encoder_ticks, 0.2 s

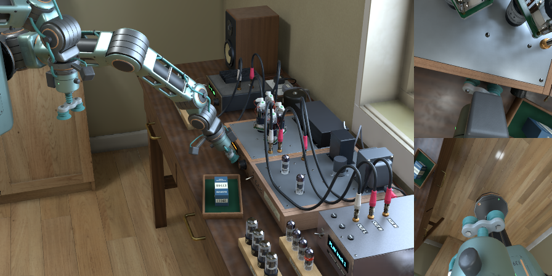R joints 144 0 63 93 60 -53 4, 457 16 374, 0 0 -100, 0 -100 0, 40. L joints 101 4 -39 82 -18 6 44, 601 551 14, 37 36 -86, 71 -71 1, 40. Torso joints 665. Camera 1381 -950 1010, -44 76 -48, 87 50 -2
3685,2046,2767,3101,2729,1449,2095,40,3194,2095,1601,2986,1840,2116,2545,40,665

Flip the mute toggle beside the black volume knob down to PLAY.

3684,2043,2765,3097,2729,1447,2093,40,3177,2101,1606,2966,1847,2113,2551,40,665
